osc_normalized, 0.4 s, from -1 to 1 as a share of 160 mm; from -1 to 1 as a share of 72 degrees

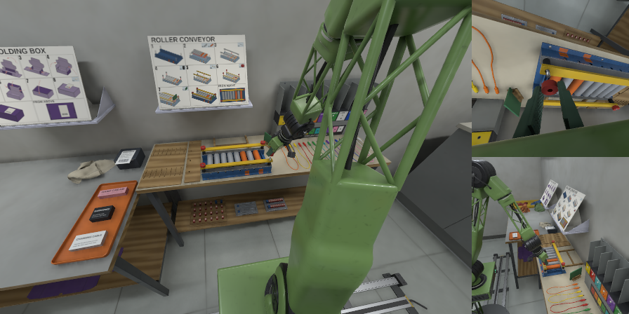R 598 -80 112, 35 21 -91, -50 87 1, 26. Base. Camera 23 182 627, 74 -11 -66, -15 -99 0

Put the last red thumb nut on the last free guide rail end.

[0.002, 0.012, 0.000, 0.000, 0.000, 0.000, 0.66, 0.000, 0.000, 0.000]
